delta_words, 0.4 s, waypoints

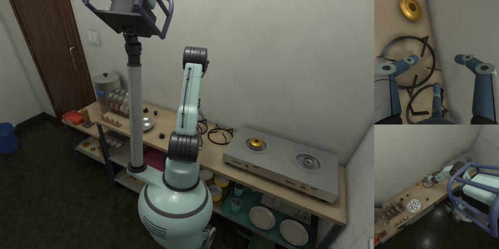R 77 802 1247, 16 75 64, 89 -39 23, 82, tips 0 -49 146, 42 25 146, -42 24 147. Base. Camera 917, 1 58 81, 100 -1 0

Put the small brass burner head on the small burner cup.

R left 122 down 40 away 102 ccw 12 tipleft 1 open 1t500500500i500500500m499500500 B500500500
